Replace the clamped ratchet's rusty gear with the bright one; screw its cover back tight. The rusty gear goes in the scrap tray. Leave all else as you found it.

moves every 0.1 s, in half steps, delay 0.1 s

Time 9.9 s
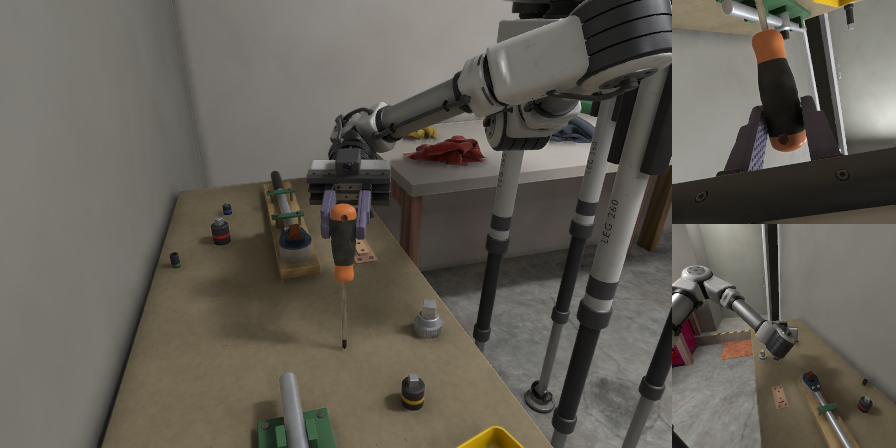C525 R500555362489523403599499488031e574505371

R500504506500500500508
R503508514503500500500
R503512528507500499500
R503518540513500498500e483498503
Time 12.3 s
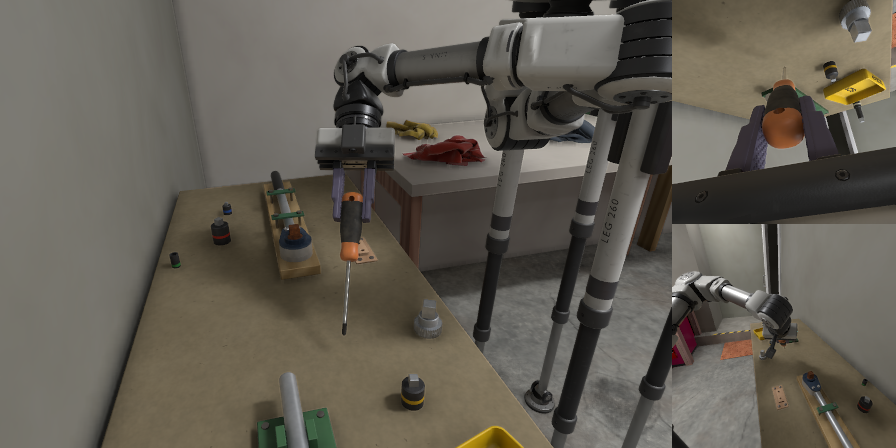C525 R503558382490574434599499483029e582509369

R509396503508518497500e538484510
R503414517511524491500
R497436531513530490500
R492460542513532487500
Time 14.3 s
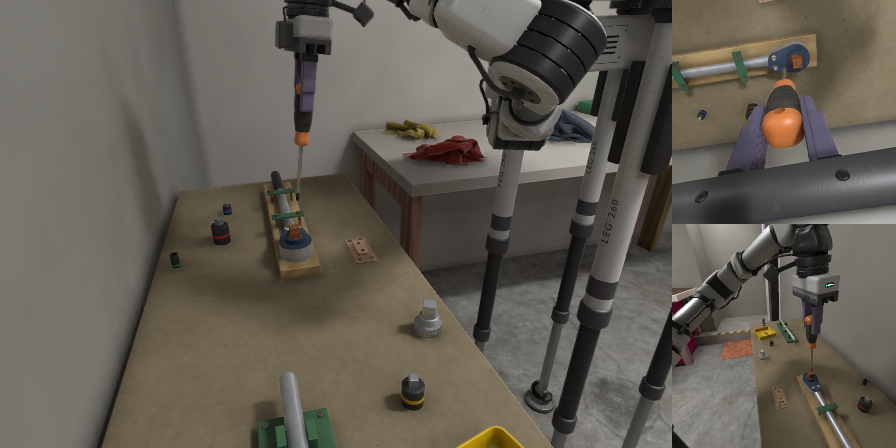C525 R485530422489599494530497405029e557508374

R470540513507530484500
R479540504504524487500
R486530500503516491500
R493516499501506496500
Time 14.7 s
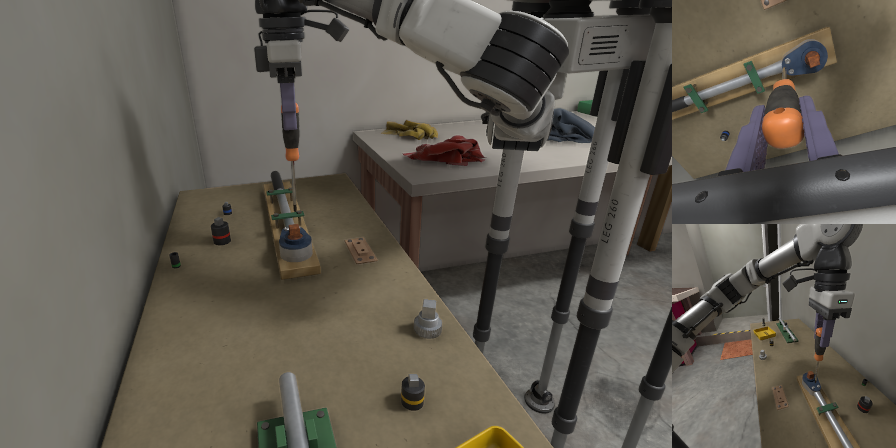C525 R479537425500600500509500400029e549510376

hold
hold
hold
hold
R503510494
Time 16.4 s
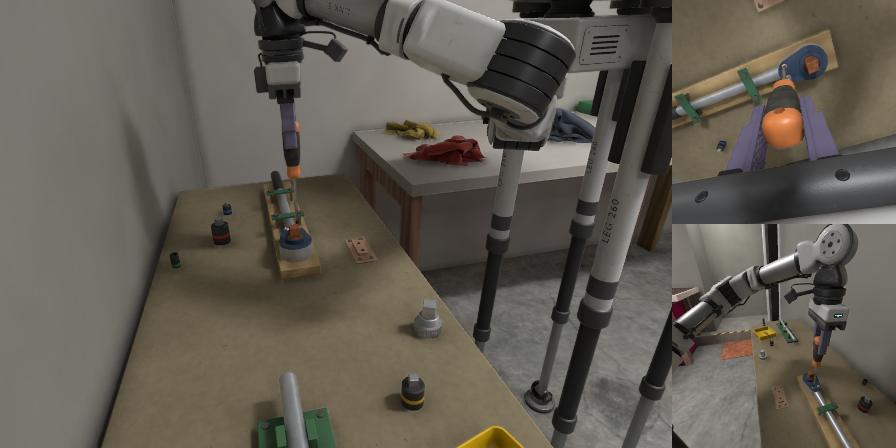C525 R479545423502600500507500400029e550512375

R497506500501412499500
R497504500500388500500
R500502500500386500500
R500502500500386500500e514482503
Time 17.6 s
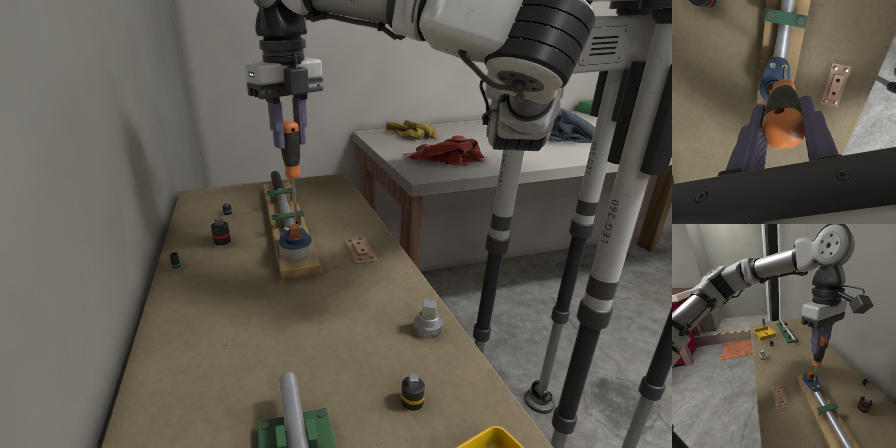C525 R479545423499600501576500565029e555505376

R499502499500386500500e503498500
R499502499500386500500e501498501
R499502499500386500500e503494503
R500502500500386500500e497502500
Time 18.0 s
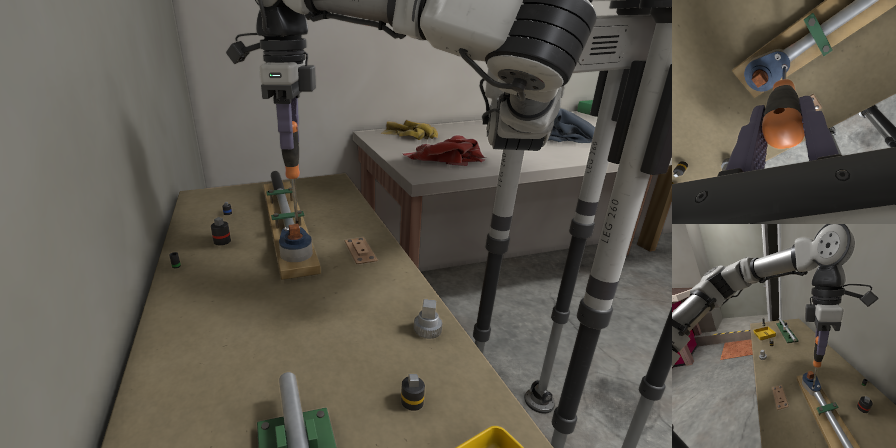C525 R479545423499600500515500599029e555505376

R500502500500386500500e497500500
R500502500500386500500e496504499
R500502500500386500500e500496503
R500502500500386500500e499498501
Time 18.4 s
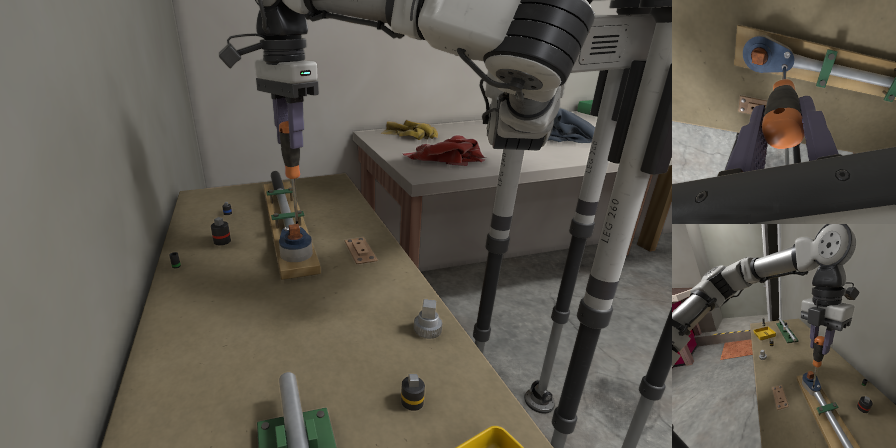C525 R479545423499600499431500573029e554505376

R500502500500386500500e496502501
R500502500500386500500e496500501
R500502500500394500500
R500502500500432500500
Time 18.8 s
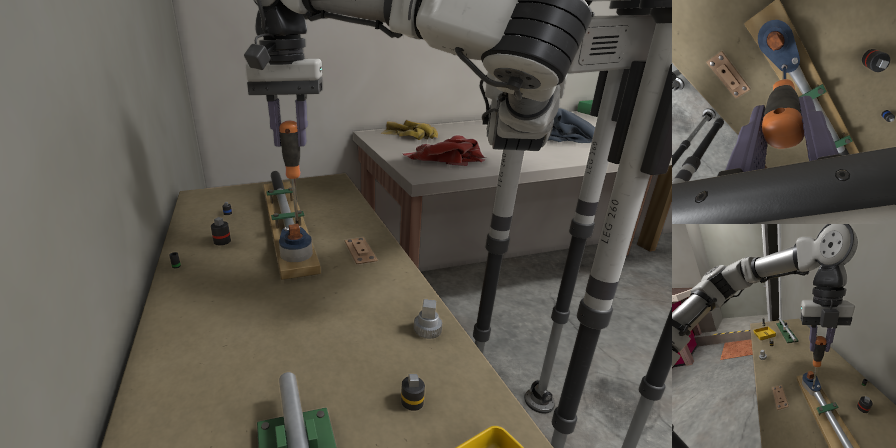C525 R479545423500600498400500501029e554504377

R500502500500472500500
hold
hold
R500496500500516500500
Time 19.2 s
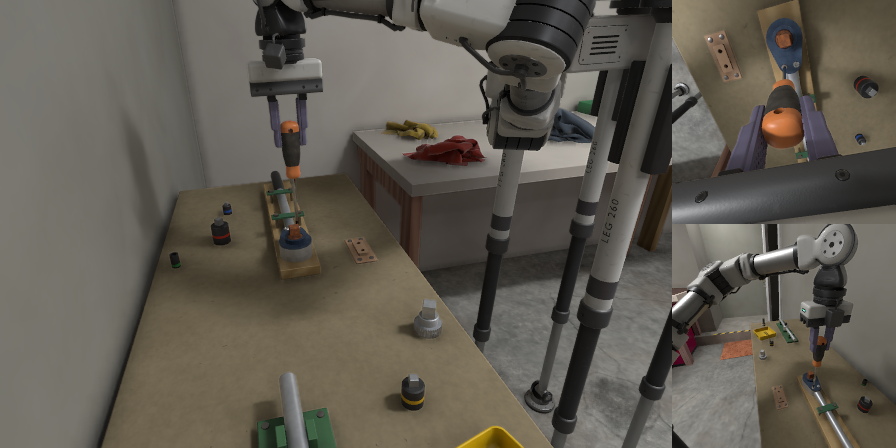C525 R479545423501600498402500480029e555501378

R499492499500536500500
R497492500500570500500
R500494500499600501500e480542486
R500498500499614501500
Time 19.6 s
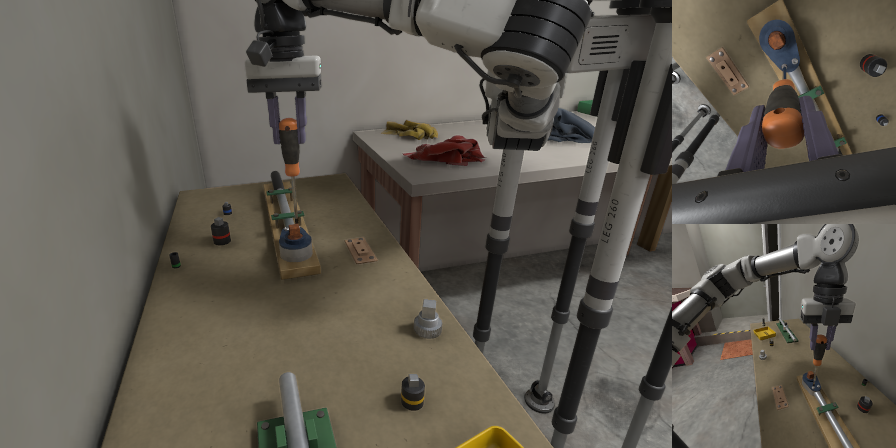C525 R479544423500600498401500514029e554504377

R500500500500616500500
R499500501500618500500e491522494
R499500501500618500500e496514496
R500500500499618501500e504500499
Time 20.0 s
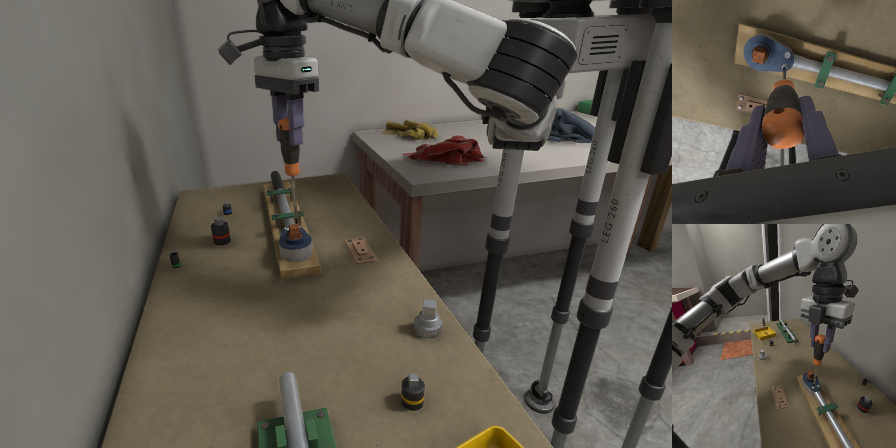C525 R479543423499600499444500583029e550512374

R500500500500618500500e500508497
R500500500500618500500e503500500
R499500501500618500500e497508497
R500500500499618501500e504498499
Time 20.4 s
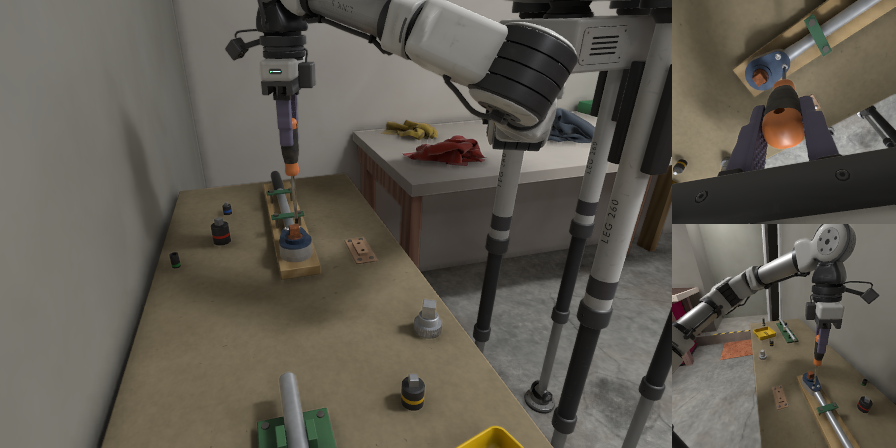C525 R479544423498600500524500597029e551513374

R501500501500618500500e500500500
R501500501500618500500e501496501
R500500500500618500500e497504500
R500500500500618500500e499498501
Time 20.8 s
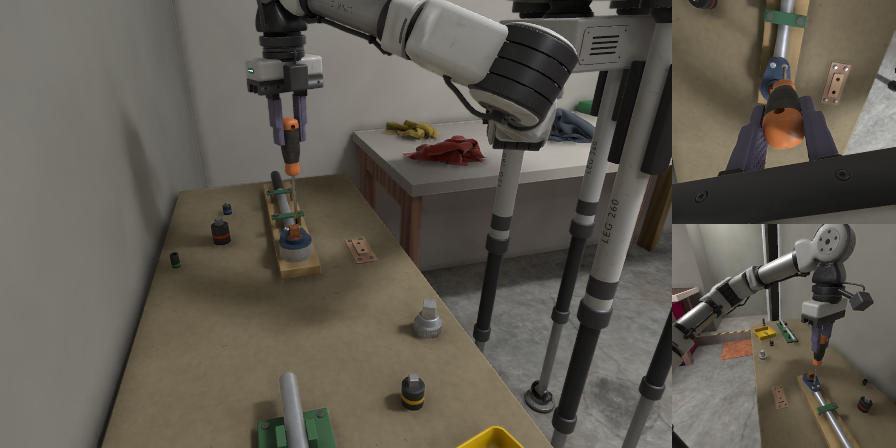C525 R479544423499600502588500547029e551513374

R500500500500618500500e497496503
R501498501500618500500e499498501
R500500500499618501500e499498501
R500500500499618501500e496502501
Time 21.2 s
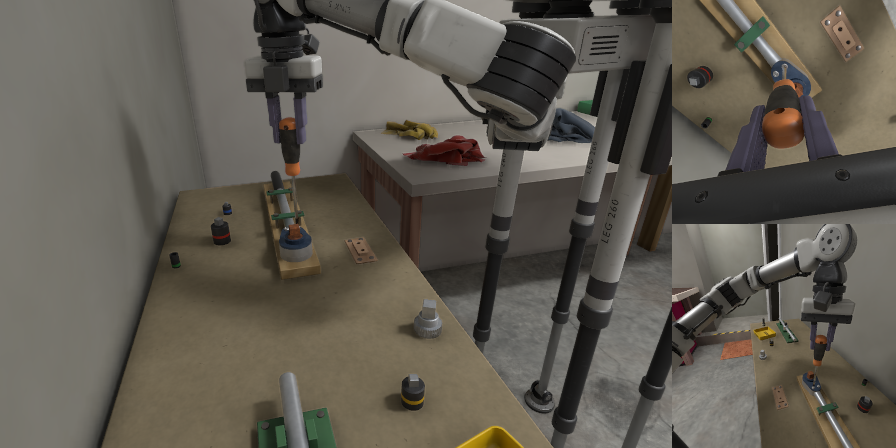C525 R479543424501600502594500466029e550513374

R501500499500618500500e500492503
R501498499500618500500e496502501
R501498499500610500500e500492503
R500500500500570500500e503490503
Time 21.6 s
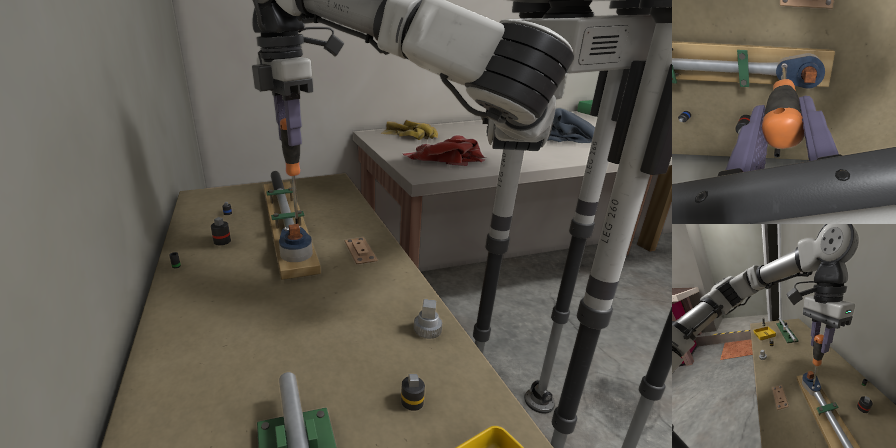C525 R479543423502600501538500407029e550513375

R500500500499528501500
hold
hold
R500500500500512500500
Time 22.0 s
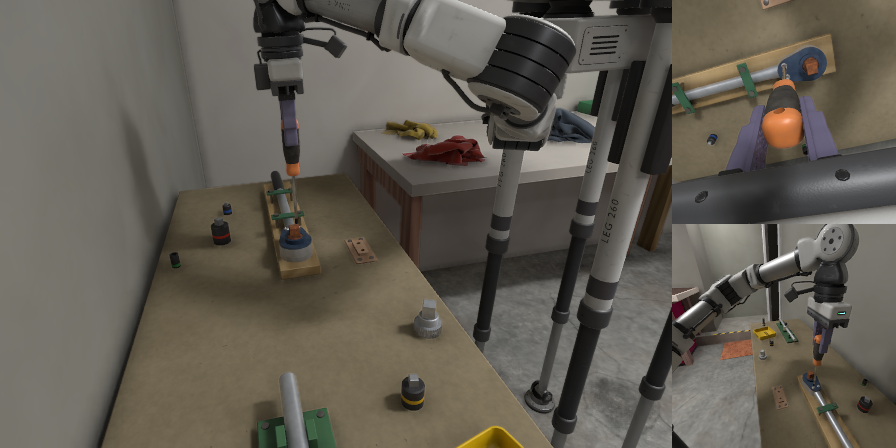C525 R479544423502600500517500401029e550511375

R501502501500522500500
R501508501500518500500
R500510500500500500500
R500508500501456499500
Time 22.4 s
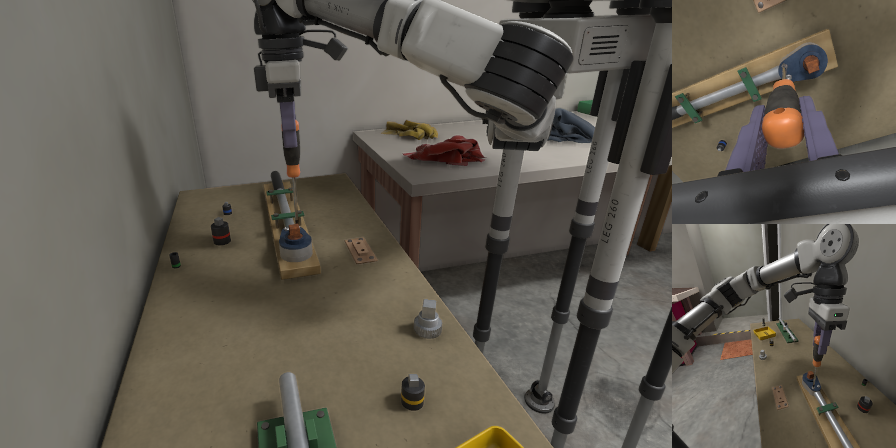C525 R479545423502600500507500400029e550513375

R500504500501414499500
R499504501500390500500e524456510
R499502501500386500500
R499502501501384499500e514478506
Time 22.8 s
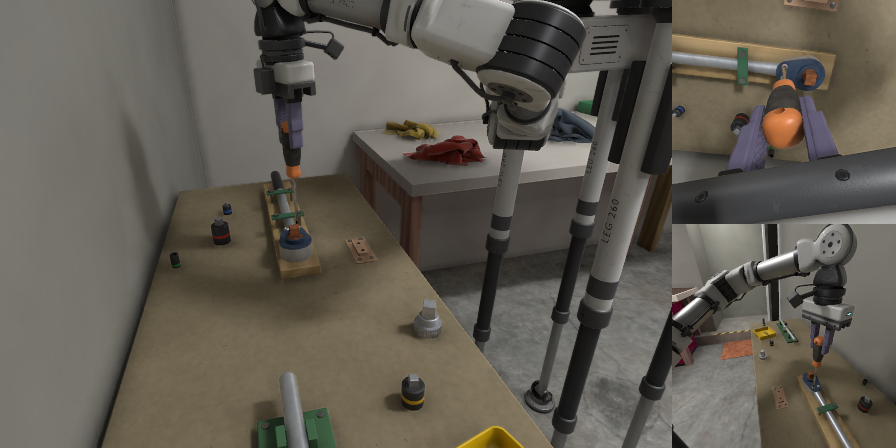C525 R479545424501600501561500421029e552508375

R500502500501384499500e508494500
R500502500501386499500e503504497
R500502500500386500500e501508496
R500502500500386500500e503502497
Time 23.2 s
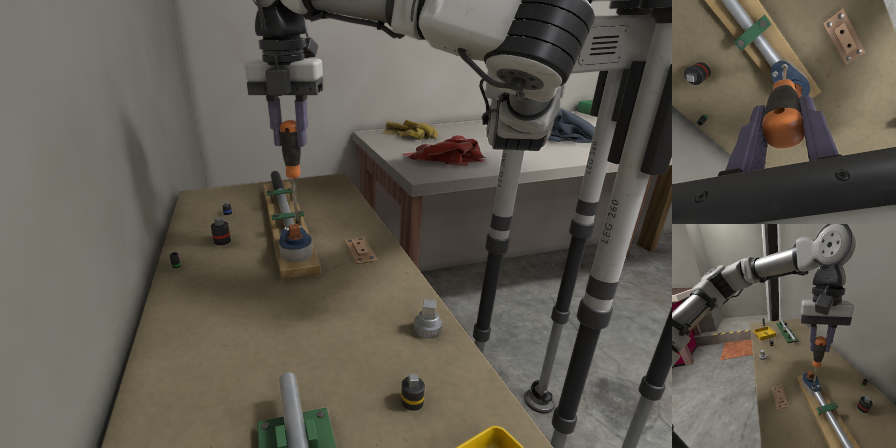C525 R479545424500600502600500490029e555505376

R499504499503386500500e501506496
R499502499503386500500e503502497
R500502500500386500500e500504497
R499502501500386500500e504494501
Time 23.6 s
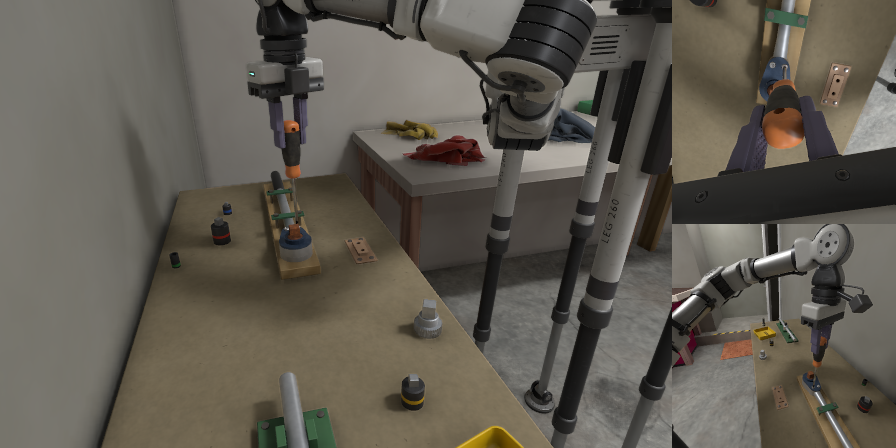C525 R479545423499600502576500566029e555505376

R500502500500386500500e501498501
R499502499500386500500e499504499
R500502500500386500500e500500500
R500502500500386500500e499504499
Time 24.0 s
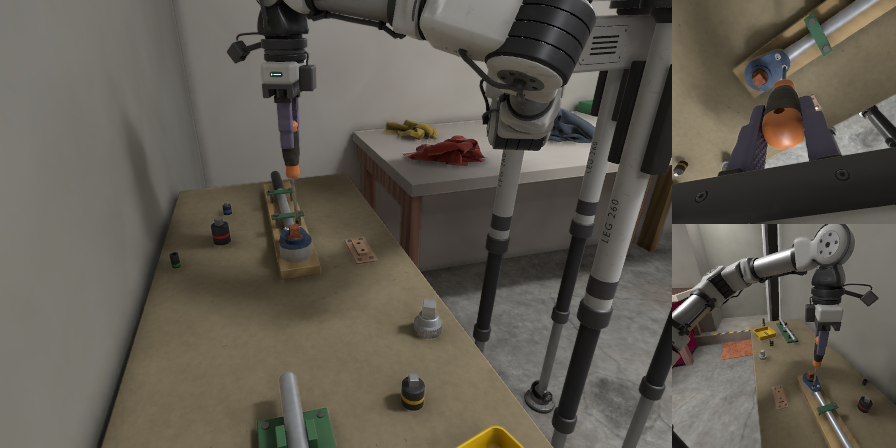C525 R479545423498600500505500600029e555505376

R500502500500386500500e503494503
R499502499500386500500e497500500
R500502500500386500500e499498501
R500502500500386500500e497502500
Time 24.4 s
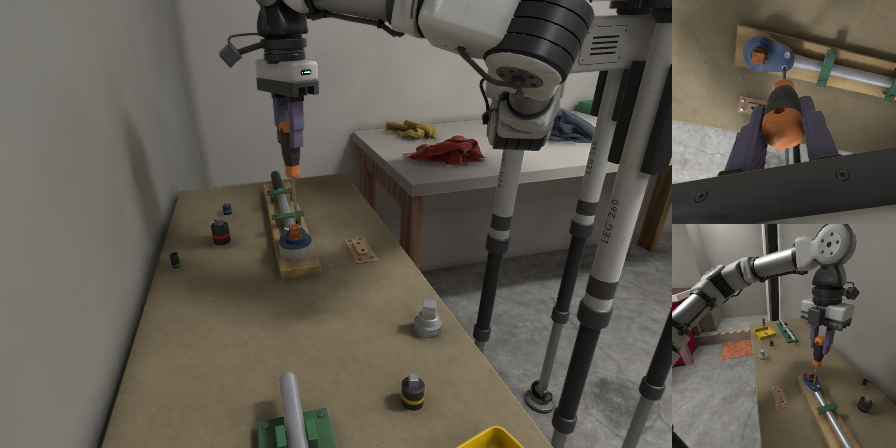C525 R479545423499600498431501572029e554504377

R500502500500386500500e500494503
R500502500500386500500e499498501
R500502500500394500500
R500502500500432500500
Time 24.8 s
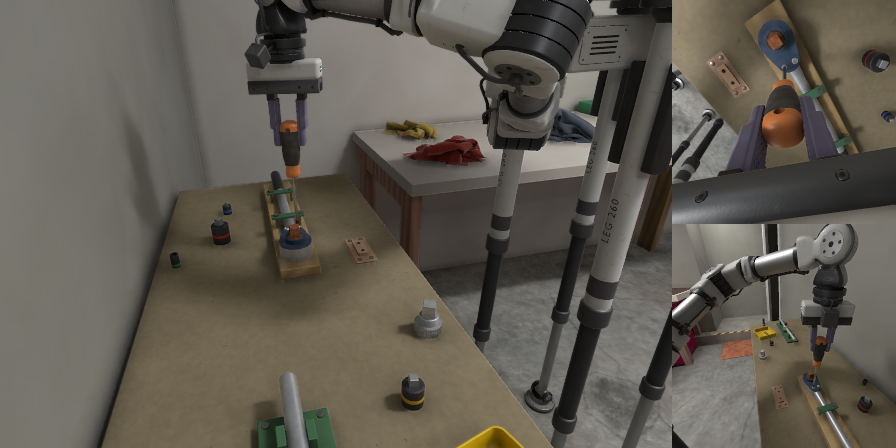C525 R479545423500600498400500500029e554504377

R500502500500472500500
hold
hold
R499496499500516500500
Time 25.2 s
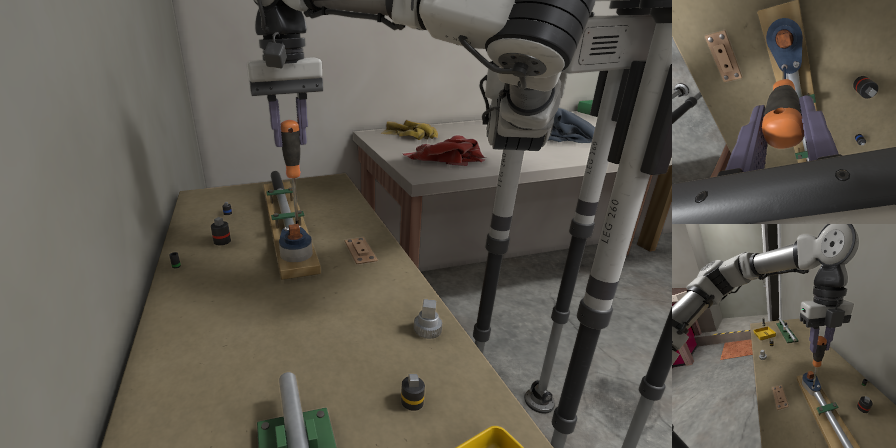C525 R479545423501600498402500479029e555501378

R499492499500538500500
R500492500500572500500e486534486
R500496500500598500500
R500500500500614500500
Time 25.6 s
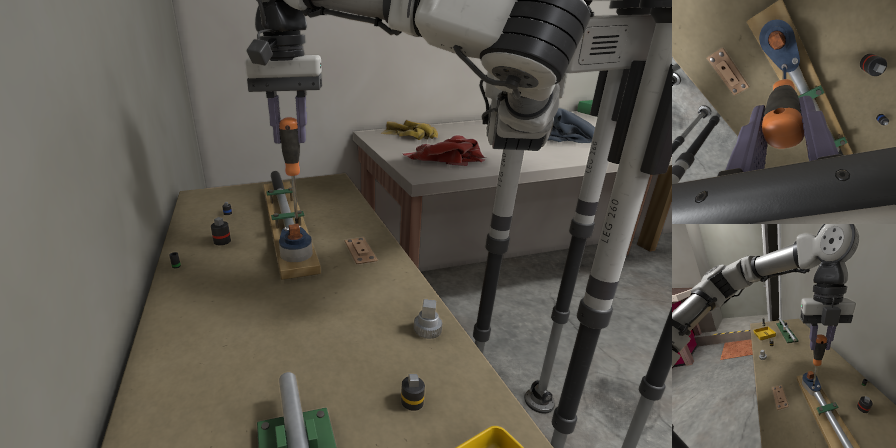C525 R479543423500600498401500515029e554504377

R500500500500618500500
R500498500500618500500e494520494
R500500500500616500500
R500500500499616501500e504500499
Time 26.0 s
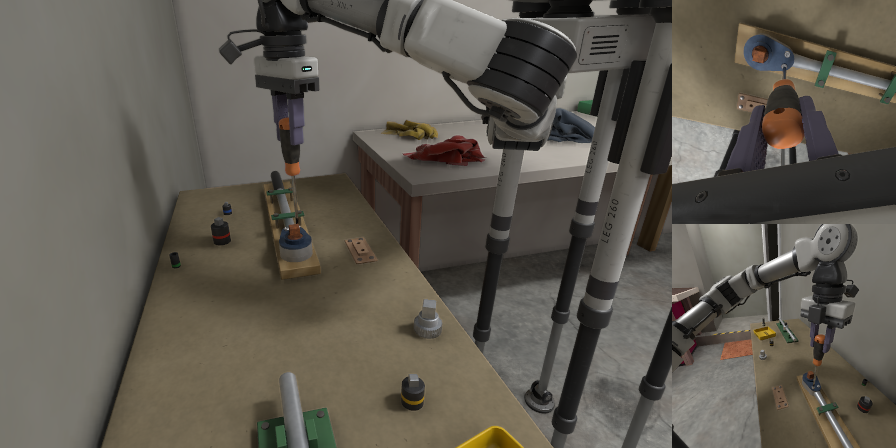C525 R479543423499600499436500577029e550512375

R499500501500618500500
R500498500500618500500e503496500
R500500500500618500500e501502499
R500500500499618501500e506494500
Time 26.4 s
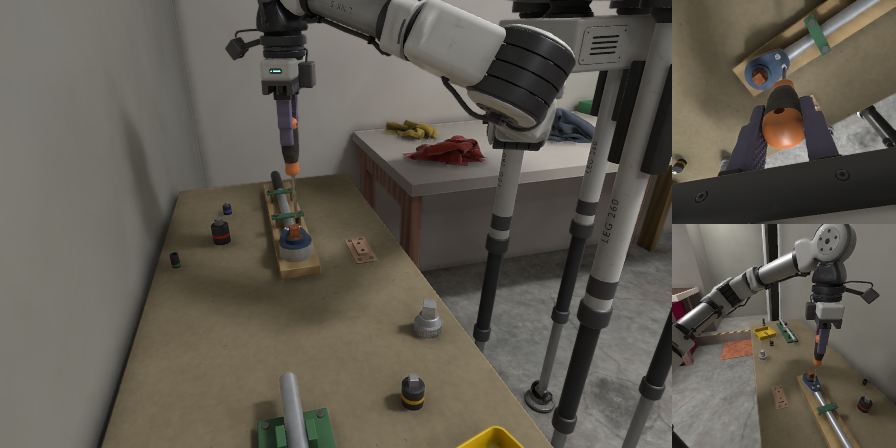C525 R479543423498600500524500597029e550514374

R501500501500618500500e499504499
R500500500500618500500e500498500
R500500500500618500500e501494501
R500500500500618500500e499498501
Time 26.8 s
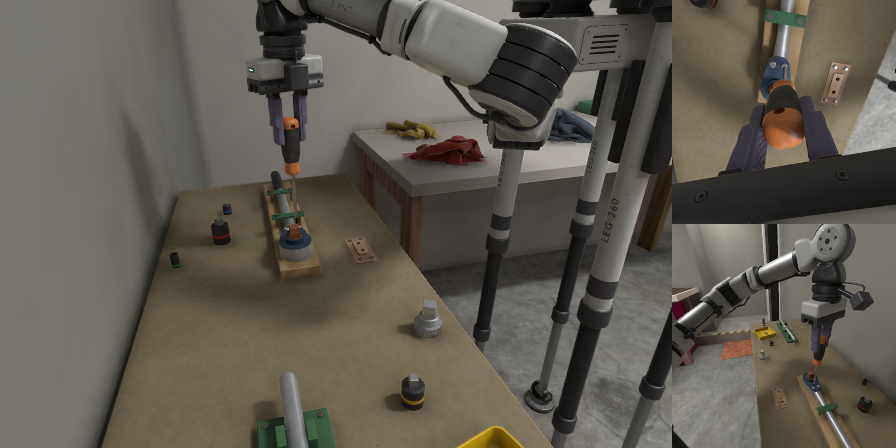C525 R479543423499600502588500547029e550513374

R501500501500618500500e499500501
R500500500500618500500e496504501
R500500500499618501500e500494503
R500498500500618500500e496502501
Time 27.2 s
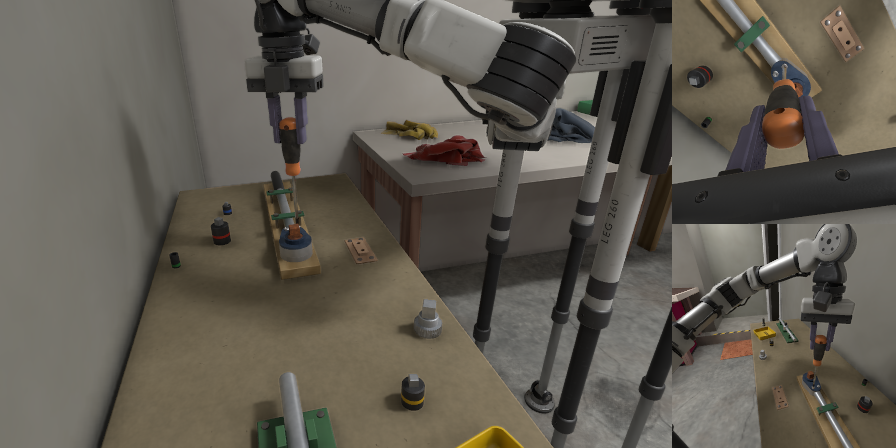C525 R479544423501600502597500476029e550513374

R501498499500618500500e501494501
R500500500500618500500e499498501
R500500500499610501500e503490503
R501500501499572501500
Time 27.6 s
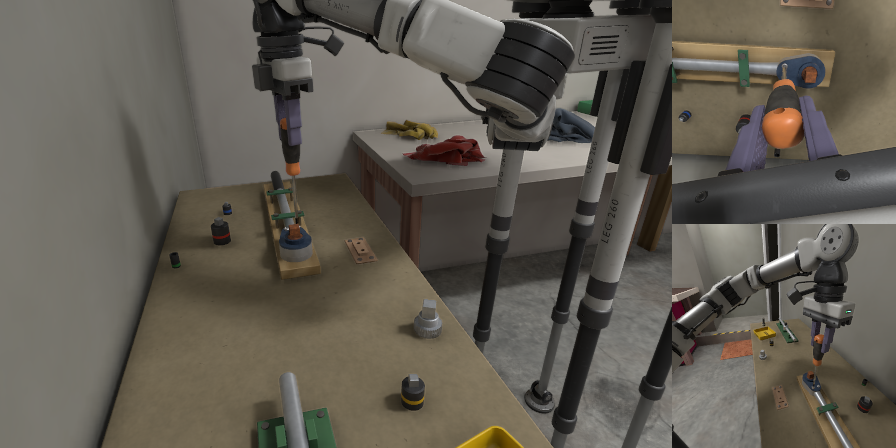C525 R479543423502600501538500408029e550512375

hold
hold
R499500499500500500500
hold
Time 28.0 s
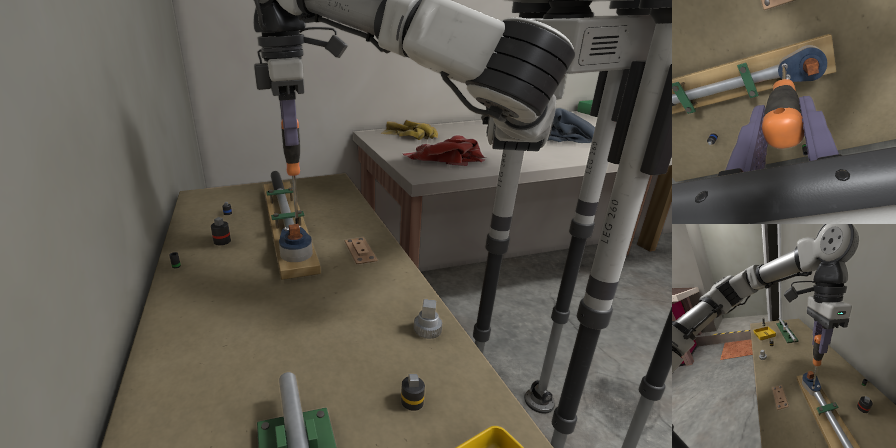C525 R479543423502600500518500402029e550512375

R500500500
R501500501500502500500
R501500501500512500500
R500502500500522500500
R500506500500518500500
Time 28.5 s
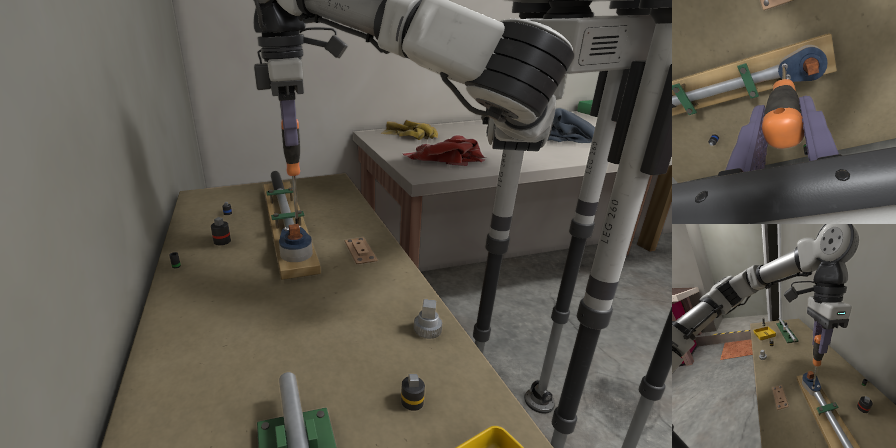C525 R479544423502600500514500401029e550513375

R500510500500500500500
R500508500500456500500e513482501
R500504500501414499500e520464505
R500504500501390499500
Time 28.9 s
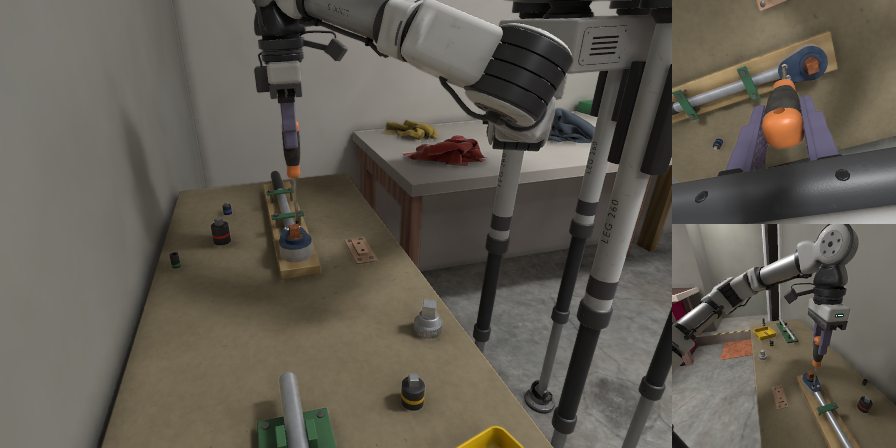C525 R479545423502600500518500402029e550512375

R499504501501386499500
R499504501501386499500e513482504
R499504501500384500500e507494501
R500504500501384499500e503504497
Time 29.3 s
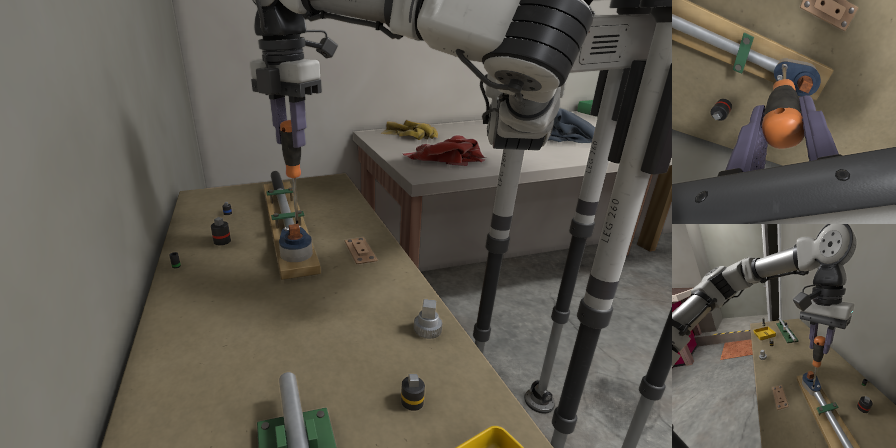C525 R479545424501600501582500443029e554505376

R500504500501384499500e507496499
R500504500501386499500e504500499
R500504500500386500500e503504497
R500504500500386500500e503502497
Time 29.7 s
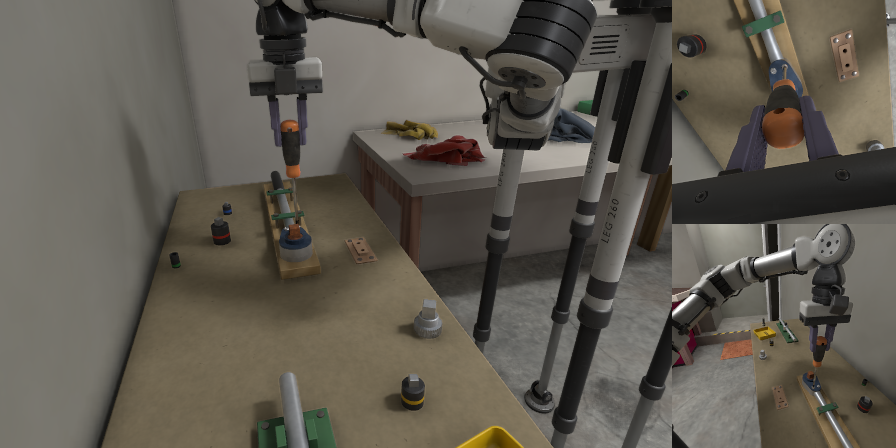C525 R479545424500600502598500520029e555504376

R499504499501384499500e500506497
R499504499501384499500e501502499
R500504500500384500500e499504499
R500504500500386500500e497506497
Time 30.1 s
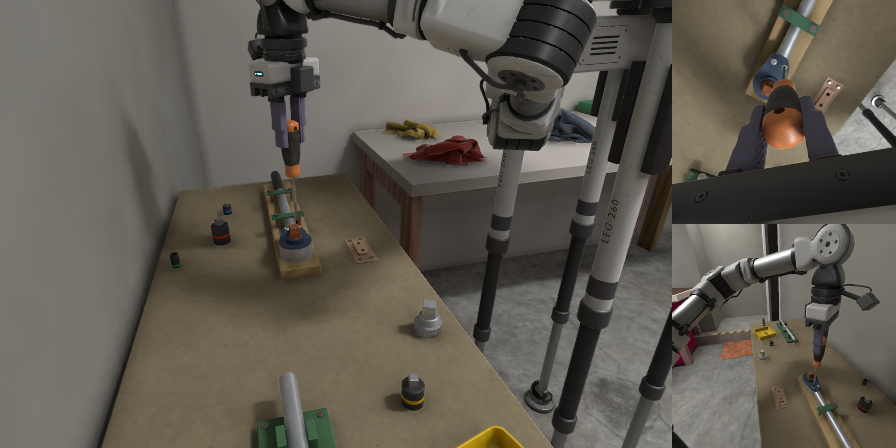C525 R479545423499600501561500579029e555505376

R500504500500386500500e500500500
R499504499501384499500e501498501
R501504499500384500500e501496501
R501504499500386500500e496504499
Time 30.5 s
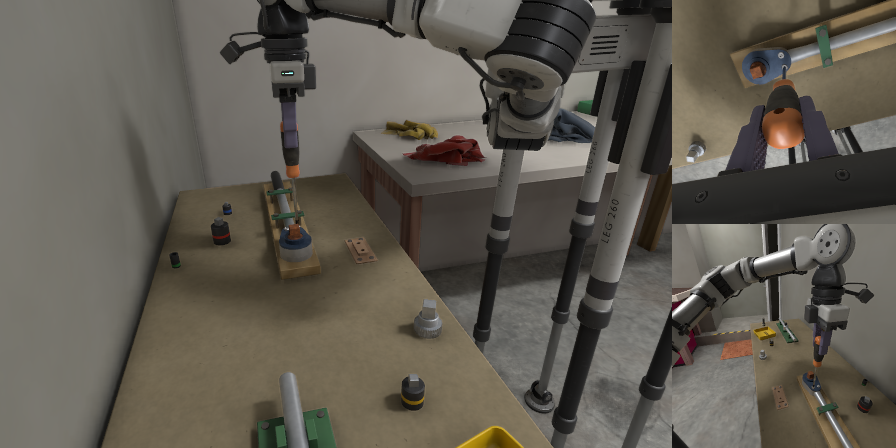C525 R479544423498600499475500597029e555505376

R500504500500386500500e500494503
R500504500501384499500e497498503
R500504500501384499500e499498501
R500504500501386499500e496506499
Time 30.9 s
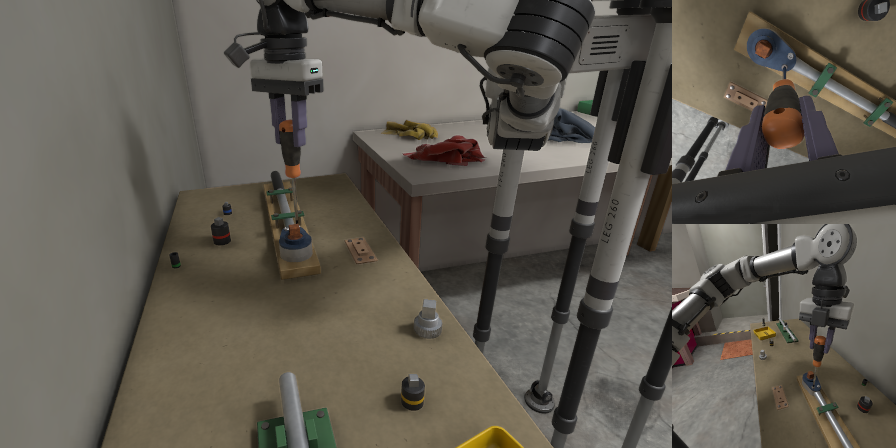C525 R479544423499600498413500549029e554504377

R500504500501392499500
R500504500500430500500e504490504
R500504500500470500500
hold
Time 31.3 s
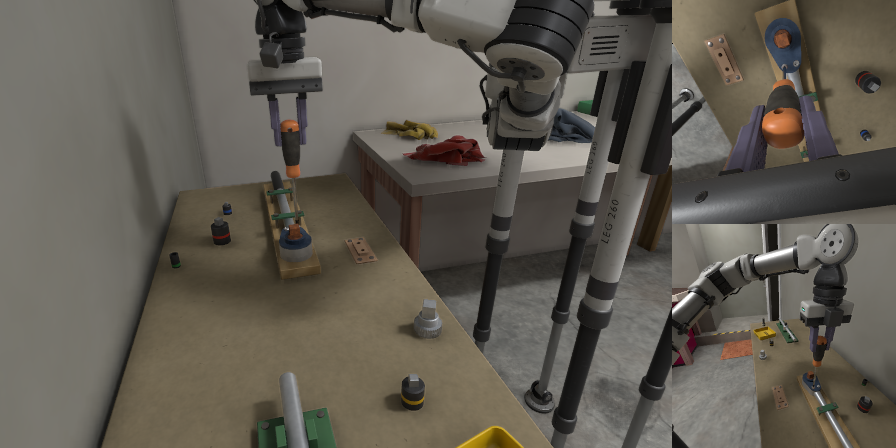C525 R479544423501600498402500482029e555502378

hold
R500496500500516500500
R500490500500536500500
R500490500500570500500
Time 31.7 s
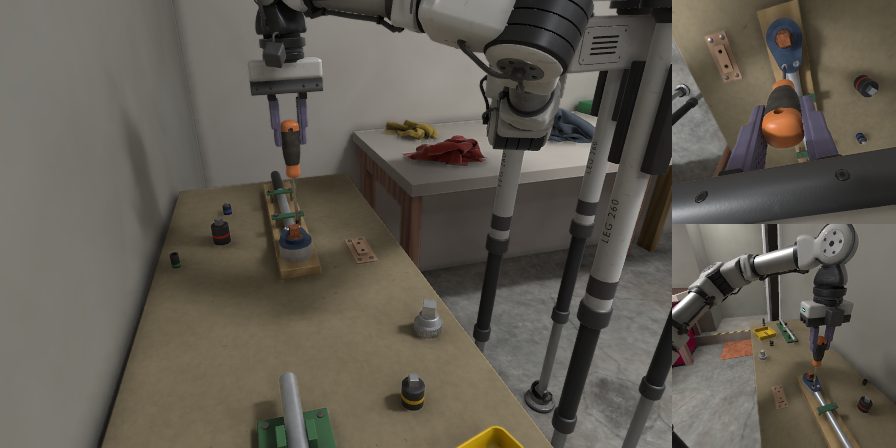C525 R479544423501600498401500483029e554503378

R500496500500598500500
R500500500500614500500
R500502500500616500500
R500500500500618500500e490524493
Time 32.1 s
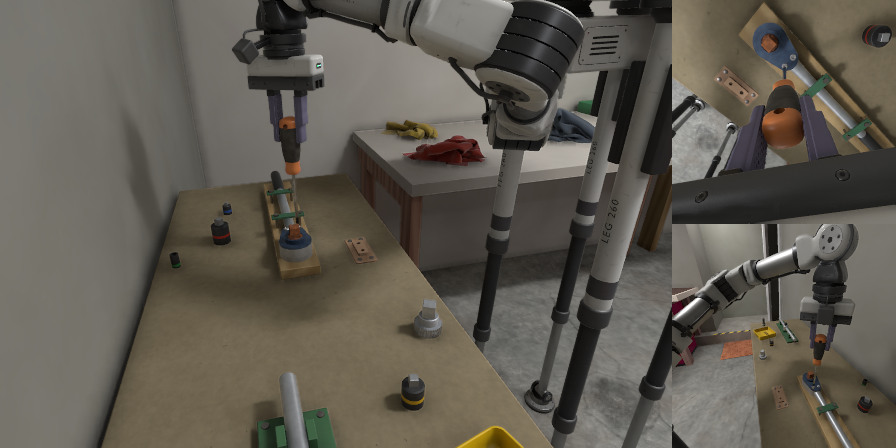C525 R479543423499600498410500544029e552509375

R500500500500618500500e497510497
R500500500499618501500e504498499
R500500500499618501500e501504499
R500498500500618500500e501500499
